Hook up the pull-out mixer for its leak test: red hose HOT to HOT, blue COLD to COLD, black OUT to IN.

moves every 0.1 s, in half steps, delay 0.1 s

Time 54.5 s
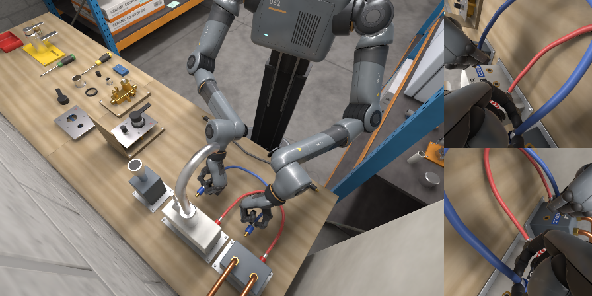C558 R482688326437575479559529425001t517531607i525554609m506544564r486543556e477650438 L522687295493575434586472458001t517468607i525445609m506455564r487458557e611646371

hold
R495516504 L503516497502502499500
R490534507499498498500 L507536491
R483550507499496498500 L509550485501502497500
R481554506500496500500 L510554483499504498500
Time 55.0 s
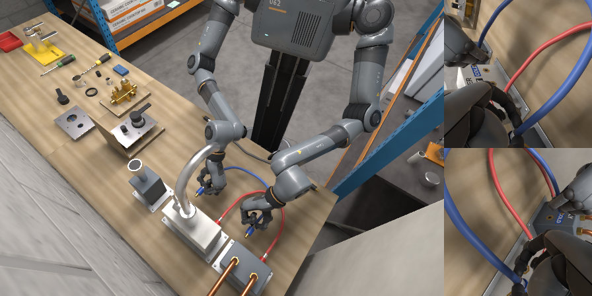C558 R480693327438575478560528425001t517531607i525554609m506544564r486543556e476651440 L523692293493576435586471457001t517468607i525445609m506455564r487458557e610646371

R482544503500496500500 L506544484
R487526499 L502528488
R488514492 L495514487
R488506488 L489506485
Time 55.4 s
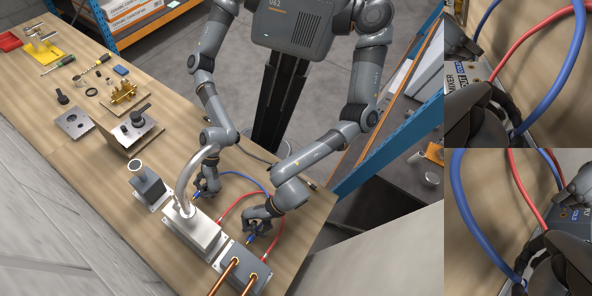C558 R476701327438575477562528426001t517531607i525554609m506544564r486543556e477651441 L524700290492575435585471456001t517468607i525445609m506455564r487458557e607645371

R489502485 L487502486
R491500489 L491500489
R493498490 L493498490
R494498492 L494498492
